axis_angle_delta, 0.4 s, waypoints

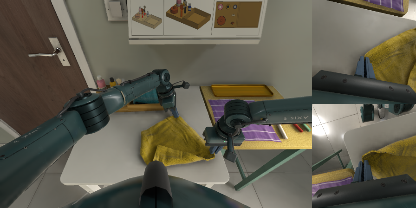R 355 -216 41, 0 0 -100, 0 100 0, 4. L 542 -94 26, -12 -37 -92, -99 12 8, 3. Base. Head 0 46. Camera 110 0 538, 70 0 -72, 0 -100 0

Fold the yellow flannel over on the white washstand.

right position: 0.0 0.0 0.0; rotation: -0.03 -0.16 -0.99 0.1; gripper: 0.0
left position: -0.1 0.1 0.3; rotation: 0.53 -0.70 0.48 0.1; gripper: 0.5
base: 0.0 0.0 0.0
head: 0.0 -0.1
